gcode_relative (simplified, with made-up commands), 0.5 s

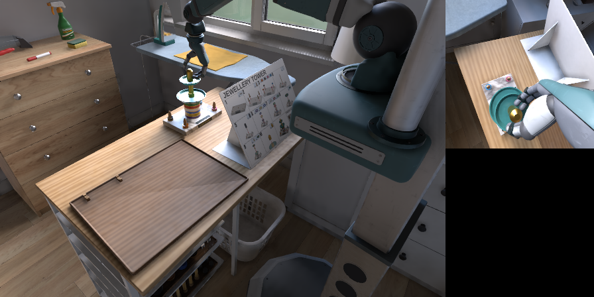R 767 -50 1056, 55 29 -78, -68 -39 -62, 36, tips 15 21 124, 24 73 125, 7 73 126. Base. Camera -139 668 1534, 56 -56 -61, -71 -71 0

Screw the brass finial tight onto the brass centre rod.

G91 G1 X3.1 Y-1.2 Z-0.5 A-10.0 B-2.8 C56.1 S36.8
